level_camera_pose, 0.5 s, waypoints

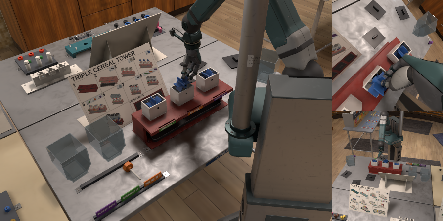R 49 787 1107, -44 80 -41, 65 60 47, 0, tips 15 41 124, 21 54 125, 4 55 125. Base. Camera 1811, -3 66 75, 100 4 0
R512697527456580459565560547000t500500500i500500500m500500500 B500500500

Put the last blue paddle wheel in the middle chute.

R512700527456580459565560547000t502509497i500494498m500497499
